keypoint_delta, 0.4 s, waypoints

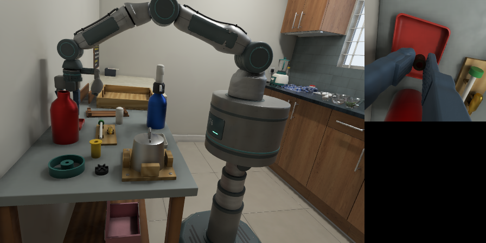R -409 292 858, 2 100 0, 97 -2 22, 17. Base. Camera 1171, 4 31 95, 99 -12 0

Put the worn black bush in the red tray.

R499504499505500502494500499
